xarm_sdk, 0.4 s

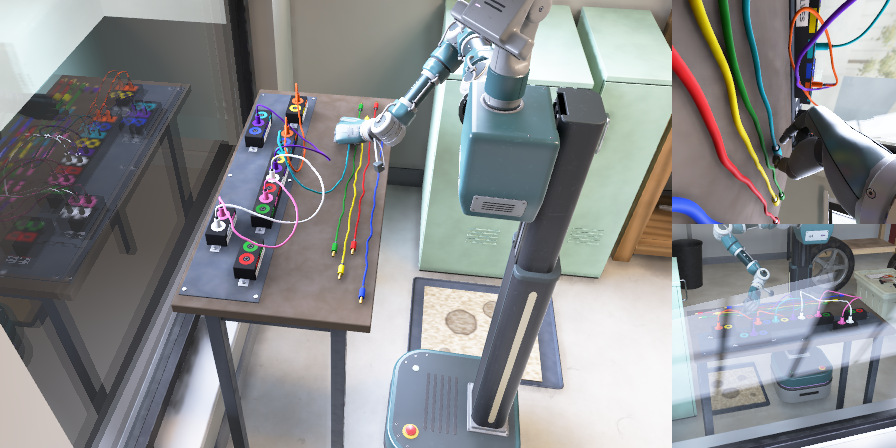R 411 -461 16, 13 -75 -65, 99 14 3, 9, tips 15 30 124, 16 64 125, 6 43 74, -10 40 66, -22 39 60. Base. Camera 196 1061 1120, 12 -72 -69, -99 -16 0
arm.set_servo_cartesian([411.4, -460.7, 15.9, 177.1, 49.1, 96.0])
arm.set_gripper_position(78)
arm.move_thumb(14.8, 29.8, 124.0)
arm.move_index(15.6, 64.0, 125.1)
arm.move_middle(5.9, 43.2, 73.9)
arm.move_ring(-9.7, 40.1, 65.9)
arm.move_little(-21.7, 38.8, 59.9)
base.move(0.0, 0.0, 0.0)

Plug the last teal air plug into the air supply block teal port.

arm.set_servo_cartesian([411.2, -460.0, 6.6, 177.1, 49.1, 96.0])
arm.set_gripper_position(15)
arm.move_thumb(15.4, 36.6, 122.9)
arm.move_index(15.5, 57.6, 124.0)
arm.move_middle(5.7, 43.3, 74.1)
arm.move_ring(-9.7, 39.5, 65.5)
arm.move_little(-21.5, 39.2, 59.2)
